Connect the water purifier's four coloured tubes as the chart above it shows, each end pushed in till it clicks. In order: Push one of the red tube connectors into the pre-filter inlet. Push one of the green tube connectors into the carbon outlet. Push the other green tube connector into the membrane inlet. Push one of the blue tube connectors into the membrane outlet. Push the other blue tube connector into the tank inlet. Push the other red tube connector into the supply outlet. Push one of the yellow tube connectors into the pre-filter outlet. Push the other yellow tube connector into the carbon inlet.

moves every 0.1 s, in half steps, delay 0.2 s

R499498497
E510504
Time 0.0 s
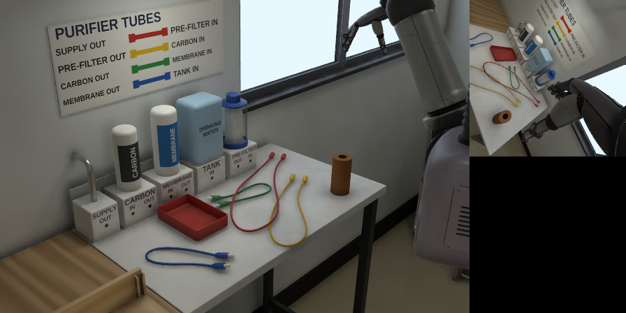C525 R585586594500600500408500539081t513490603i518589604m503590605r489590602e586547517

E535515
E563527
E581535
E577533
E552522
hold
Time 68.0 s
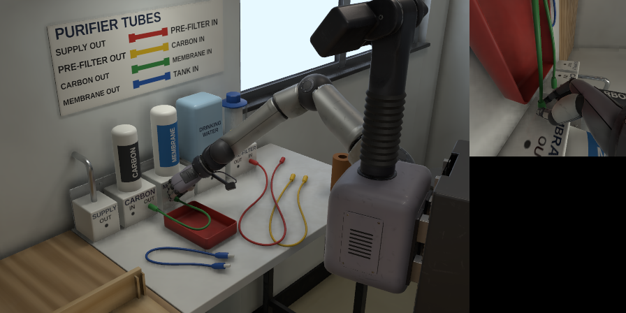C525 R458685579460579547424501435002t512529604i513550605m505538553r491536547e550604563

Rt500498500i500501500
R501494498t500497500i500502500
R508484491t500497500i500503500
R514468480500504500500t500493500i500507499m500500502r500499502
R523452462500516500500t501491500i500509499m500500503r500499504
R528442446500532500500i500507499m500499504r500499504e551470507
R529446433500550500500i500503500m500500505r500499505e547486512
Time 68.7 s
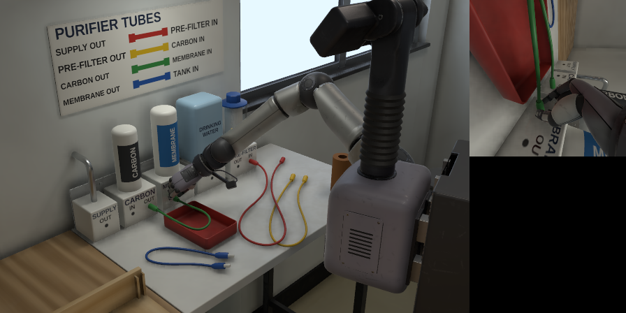C525 R459683578461579548423501436009t512525604i513555606m505538553r491536547e551602563

R527452429502566501500m500500505r500499504e522496508
R522464428502578501500m500500505r500499504
R518472430503584500500
R514480432503586500500
R513486433503586500500
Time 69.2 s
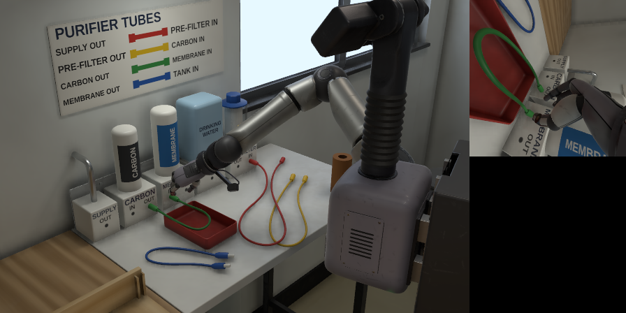C525 R465674568476579557408501461019t513518604i513561605m505537560r491534554e558599564

R512490435502586501500
R512492435502586501500
R512494435503586500500e411508425
R512494435501586498500e416518426
R513496436501586498500e423528430
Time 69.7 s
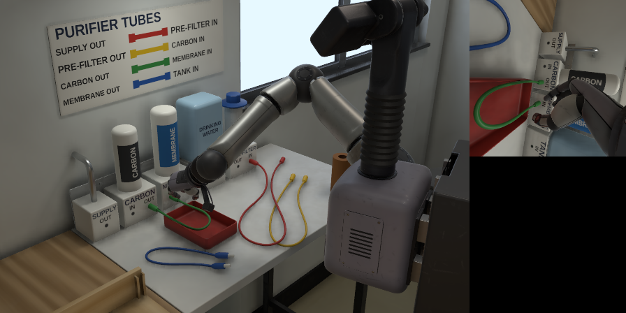C525 R468671555513578561402500521019t513517604i513561605m505537562r491534555e541596553

R515498437501586498500e430532431
R516502436501586498500e437530426
R518504437501586498500e444518413
R519504435501586498500e450510406
R519504435502586501500e458514412
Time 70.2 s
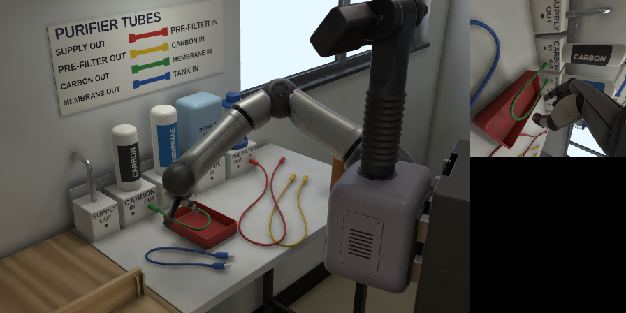C525 R472670540549578539437500578019t513517604i513561605m505537562r491534555e525601538

R520506434502586501500e465522423
R523512434502584501500e470534445
R523516436500578500500
R525520441500572500500
R526528449500562500500
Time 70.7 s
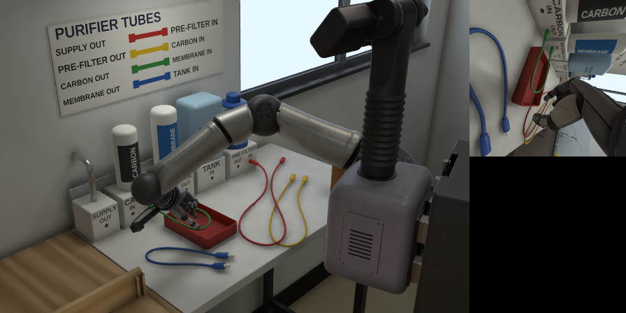C525 R477672526562578505493499600019t513517604i513561605m505537562r491534555e516604521

R527534455500552500500
R525542466498536499500
R520542478498520499500
R514530489
hold
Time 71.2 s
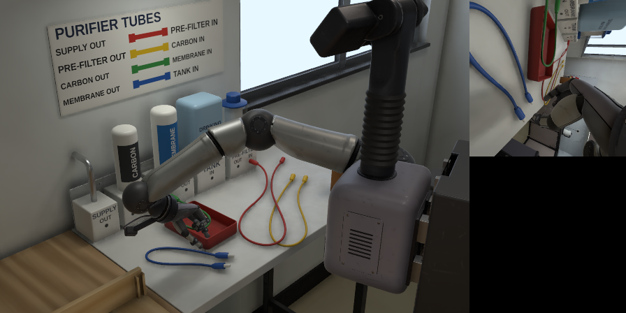C525 R481678514558578478536500593019t513517604i513561605m505537562r491534555e513611520

R504504498
hold
hold
hold
hold
hold
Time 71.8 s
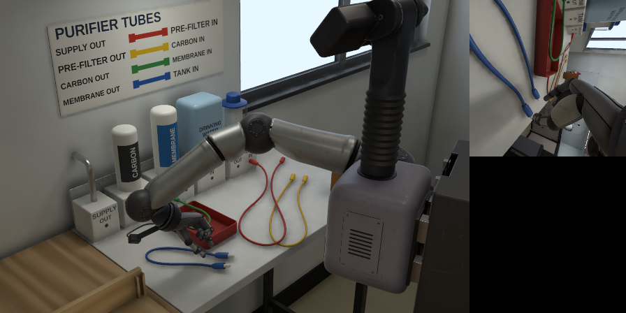C525 R483682513558578476539500592019t513517604i513561605m505537562r491534555e513613520

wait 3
R505508497498500493500
R511520493494498485500
R518532491490496474500
R519540490488496470500e489552473
R520540491490496474500e490544471
R519536490492496481500e490536474
R518528491496498489500
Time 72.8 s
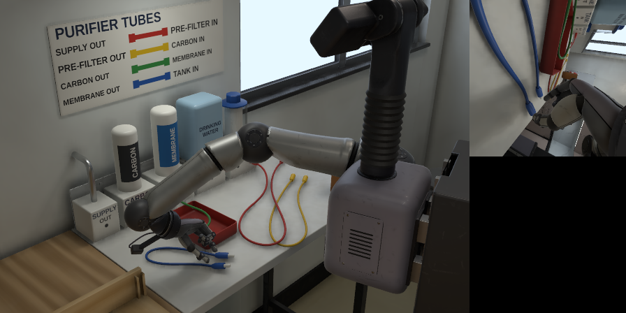C525 R485686512567569473538500593019t513517604i513561605m505537562r491534555e512619518

R513522493
R508514496500500497500
hold
hold
hold
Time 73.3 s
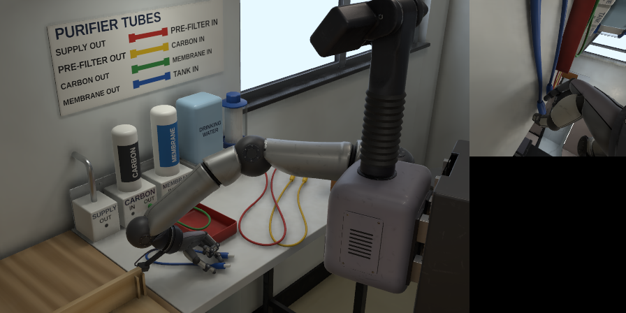C525 R489692510573562472536500593019t513517604i513561605m505537562r491534555e510624515

Rt500503500i500497500
Rt500504500i500496500
hold
Rt500503500i500496500
Rt500503501i500496500
Ri500496500
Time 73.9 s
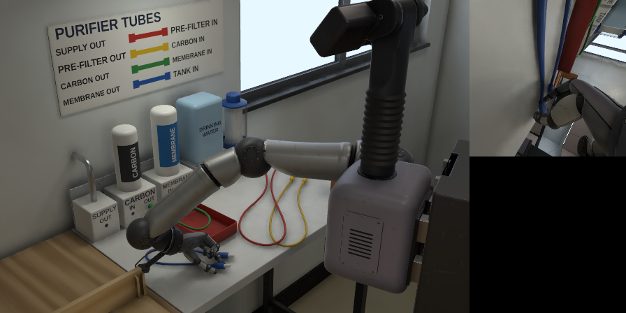C525 R489692510574562472536499593014t513521604i513558605m505537562r491534555e510625515

Rt500503500i500496500
Rt500505500i500496500
Rt500505500i500496500
Ri500495500
Rt499500500i500498500
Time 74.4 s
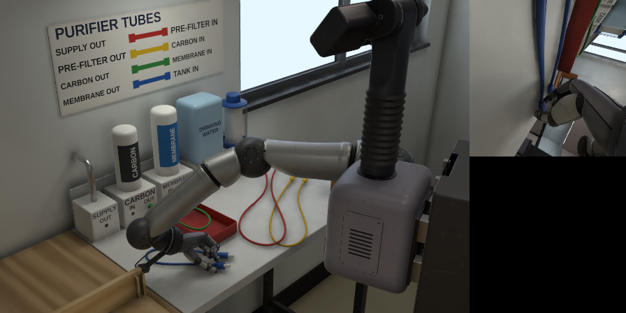C525 R489692510574562472536499593007t513525604i513552605m505537562r491534555e510625515

Rt500509497i501491497m500500499r500500499
Rt502519492i503483492m500500497r500500497
Rt503526489i504477489
Rm500500497
Rm500500497r500500498
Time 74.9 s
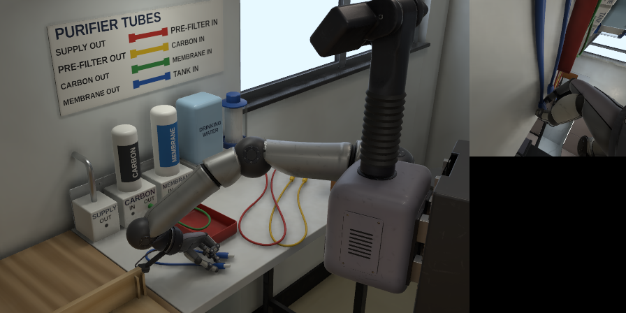C525 R489692510574562472536499593003t513528604i513549605m505537560r491534554e510625515

Ri503477489r500500498
Rm500500497r500500498
hold
Rt504523490m500500498r500501498
Rm500500498
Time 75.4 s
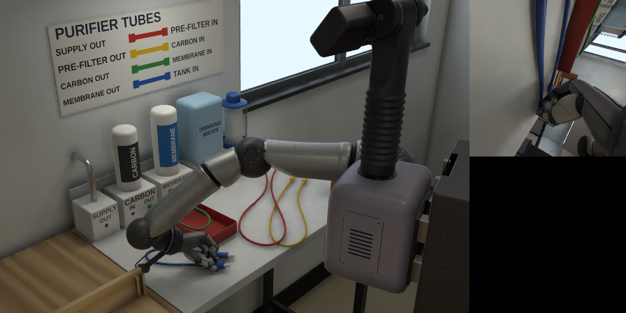C525 R489692510574562472536499593002t512529604i515549605m505537556r491534551e510625515

R504490498
R507476498m500500498r500501498
R521458494502500501500
R540446489
R565436483502500504500
R587428478501496506500e539384531
